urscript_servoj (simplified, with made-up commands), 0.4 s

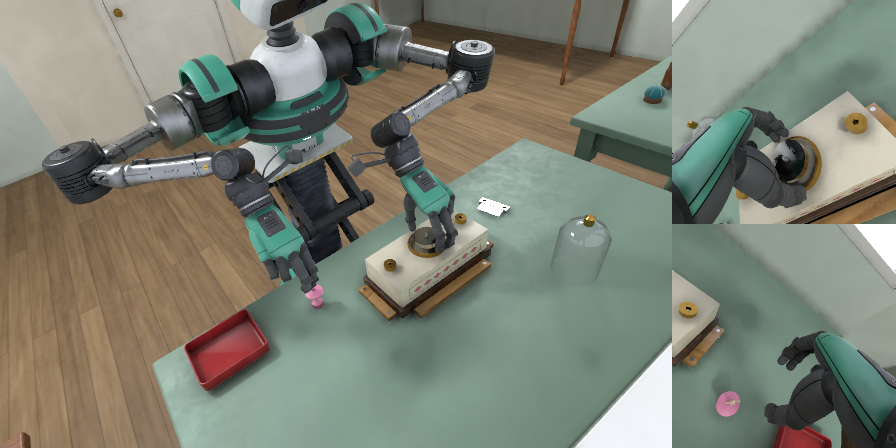R joints 92 82 -81 130 62 -69 53, 467 -269 149, -1 0 -100, 100 -1 -1, 53, tips 15 13 124, 24 81 125, 7 81 125, -10 40 66, -22 39 60. L joints 89 27 -87 107 44 -85 82, 519 -5 101, 2 0 -100, -100 -1 -2, 68, tips 15 -5 125, 24 -88 125, 7 -89 125, -10 -40 66, -22 -39 60. Torso joints 219. Base. Camera 966 -426 674, -68 35 -64, 56 81 -16
right: servoj([1.5988, 1.4377, -1.4091, 2.2735, 1.0827, -1.1957, 0.9287])
right: rq_move(114)
right: set_thumb([0.015, 0.013, 0.124])
right: set_index([0.024, 0.081, 0.125])
right: set_middle([0.007, 0.081, 0.125])
right: set_ring([-0.010, 0.040, 0.066])
right: set_little([-0.022, 0.039, 0.060])
left: servoj([1.5618, 0.4727, -1.5198, 1.8699, 0.7705, -1.4800, 1.4256])
left: rq_move(74)
left: set_thumb([0.015, -0.005, 0.125])
left: set_index([0.024, -0.088, 0.125])
left: set_middle([0.007, -0.089, 0.125])
left: set_ring([-0.010, -0.040, 0.066])
left: set_little([-0.022, -0.039, 0.060])
set_torso([0.219])
set_base([0.000, 0.000, 0.0000])

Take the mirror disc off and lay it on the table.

right: servoj([1.5983, 1.4380, -1.4095, 2.2741, 1.0822, -1.1947, 0.9277])
right: rq_move(152)
right: set_thumb([0.015, 0.020, 0.125])
right: set_index([0.024, 0.073, 0.126])
right: set_middle([0.006, 0.073, 0.125])
right: set_little([-0.021, 0.039, 0.060])
left: servoj([1.5627, 0.4725, -1.5184, 1.8665, 0.7721, -1.4788, 1.4223])
left: rq_move(108)
left: set_thumb([0.015, -0.011, 0.125])
left: set_index([0.023, -0.080, 0.125])
left: set_middle([0.006, -0.080, 0.125])
left: set_little([-0.021, -0.039, 0.060])
set_base([0.000, 0.000, -0.0002])
